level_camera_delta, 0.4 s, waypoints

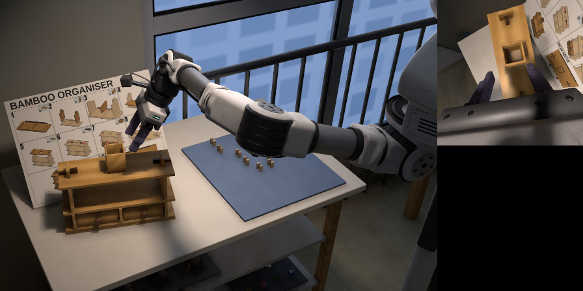R -187 830 1192, -49 86 -12, -25 -1 97, 62. Base. Camera 1081, 2 58 82, 100 -3 0

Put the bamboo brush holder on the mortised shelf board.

R567454479500500500500 B500500500
